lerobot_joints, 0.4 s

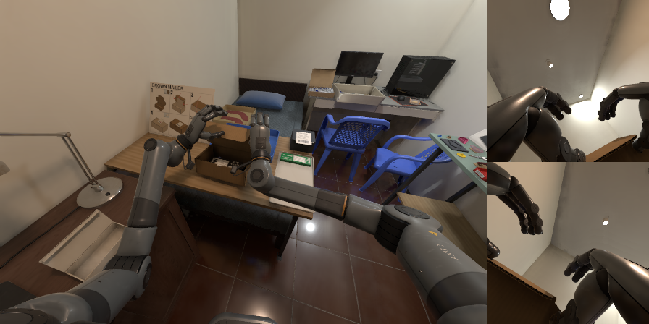R joints 55 35 -72 88 -56 -69 114, 686 10 235, 97 4 -25, 25 1 97, 66, tips 17 6 124, 27 88 125, 6 88 124, -16 88 121. L joints 22 15 11 97 113 -46 -73, 674 138 255, 63 -75 -17, -11 13 -98, 64, tips 18 -8 124, 27 -88 125, 6 -88 124, -16 -88 121. Torso joints 624. Base. Head 5 42. Camera 132 8 555, 74 7 -67, 9 -100 0
{"right_j1.pos": 54.8, "right_j2.pos": 34.6, "right_j3.pos": -72.3, "right_j4.pos": 87.6, "right_j5.pos": -56.2, "right_j6.pos": -68.9, "right_j7.pos": 113.9, "right_grip.pos": 68, "right_thumb_x.pos": 17.1, "right_thumb_y.pos": 5.8, "right_thumb_z.pos": 123.6, "right_index_x.pos": 27.3, "right_index_y.pos": 88.0, "right_index_z.pos": 124.8, "right_middle_x.pos": 5.6, "right_middle_y.pos": 87.8, "right_middle_z.pos": 124.4, "right_ring_x.pos": -16.3, "right_ring_y.pos": 88.4, "right_ring_z.pos": 121.4, "left_j1.pos": 22.2, "left_j2.pos": 15.5, "left_j3.pos": 10.7, "left_j4.pos": 96.7, "left_j5.pos": 112.6, "left_j6.pos": -46.0, "left_j7.pos": -72.7, "left_grip.pos": 66, "left_thumb_x.pos": 17.6, "left_thumb_y.pos": -7.8, "left_thumb_z.pos": 123.6, "left_index_x.pos": 27.3, "left_index_y.pos": -87.8, "left_index_z.pos": 124.8, "left_middle_x.pos": 5.6, "left_middle_y.pos": -88.4, "left_middle_z.pos": 124.3, "left_ring_x.pos": -16.3, "left_ring_y.pos": -88.1, "left_ring_z.pos": 121.1, "t1.pos": 623.5, "forward.pos": 0.0, "left.pos": 0.0, "turn_left.pos": 0.0, "pan.pos": 5.1, "tilt.pos": 41.9}

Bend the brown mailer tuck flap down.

{"right_j1.pos": 54.8, "right_j2.pos": 34.3, "right_j3.pos": -72.4, "right_j4.pos": 87.0, "right_j5.pos": -56.8, "right_j6.pos": -69.0, "right_j7.pos": 114.5, "right_grip.pos": 68, "right_thumb_x.pos": 16.6, "right_thumb_y.pos": 6.0, "right_thumb_z.pos": 123.6, "right_index_x.pos": 27.7, "right_index_y.pos": 88.2, "right_index_z.pos": 124.8, "right_middle_x.pos": 5.6, "right_middle_y.pos": 87.5, "right_middle_z.pos": 124.4, "right_ring_x.pos": -15.8, "right_ring_y.pos": 88.0, "right_ring_z.pos": 121.4, "left_j1.pos": 24.0, "left_j2.pos": 13.7, "left_j3.pos": 11.6, "left_j4.pos": 91.6, "left_j5.pos": 113.5, "left_j6.pos": -48.4, "left_j7.pos": -76.9, "left_grip.pos": 73, "left_thumb_x.pos": 15.3, "left_thumb_y.pos": -1.3, "left_thumb_z.pos": 123.2, "left_index_x.pos": 27.5, "left_index_y.pos": -87.9, "left_index_z.pos": 124.8, "left_middle_x.pos": 5.6, "left_middle_y.pos": -87.9, "left_middle_z.pos": 124.1, "left_ring_x.pos": -16.4, "left_ring_y.pos": -87.9, "left_ring_z.pos": 121.1, "t1.pos": 623.4, "forward.pos": 0.0, "left.pos": 0.0, "turn_left.pos": 0.0, "pan.pos": 5.1, "tilt.pos": 41.9}
